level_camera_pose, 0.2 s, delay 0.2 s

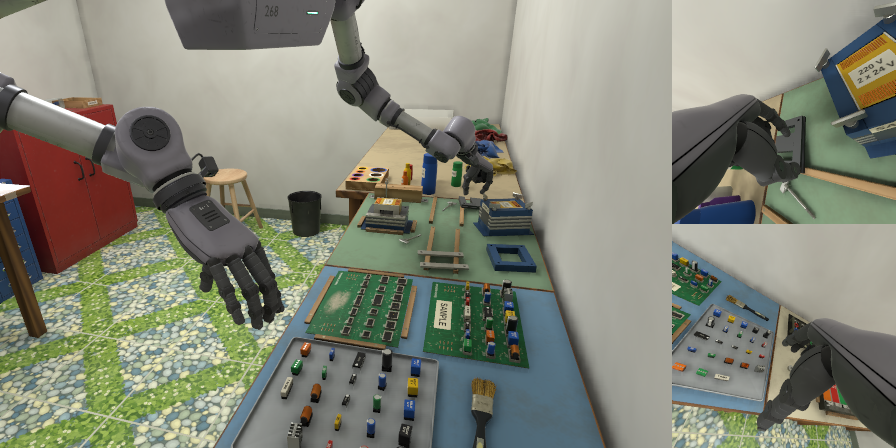R -136 316 497, 0 100 0, 86 0 -52, 96, tips 15 -12 123, 26 105 124, 5 106 125, -16 106 122, -40 102 103. L 423 459 1306, -10 97 20, -93 -2 -37, 25, tips 15 -19 124, 23 -74 126, 5 -44 75, -11 -40 66, -27 -38 59. Base. Camera 1316, -1 40 92, 100 2 0
R466579374500600500586500448096t500500500i500500500m500500500r500500500l500500500 L606615577490597520407498463025t500500500i500500500m500500500r500500500l500500500 B500500500

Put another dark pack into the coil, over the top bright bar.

L606615578490597522406498466025r500500501
